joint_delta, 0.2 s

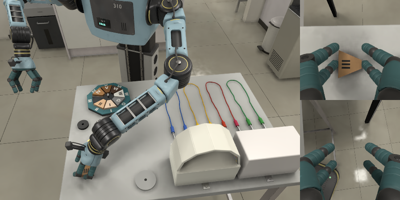R joints 51 90 -66 135 -120 49 -56, 441 -268 110, 52 21 -83, 36 -93 0, 52, tips 19 -34 131, 19 34 131, -19 34 131, -19 -34 131. L joints 71 29 -84 60 -83 53 -130, 631 113 28, 23 -46 -86, -89 -45 0, 38, tips 19 28 130, 19 -26 131, -19 -30 131, -19 30 131. Torso joints 726. Base. Camera 926 498 786, -65 -27 -71, -37 93 -1

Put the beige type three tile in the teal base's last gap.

R500500500500500500500501t500500500i500501500m500500500r500500500 L512509501517499511514504t500502500i500497501m500501500r500499500 B500500500
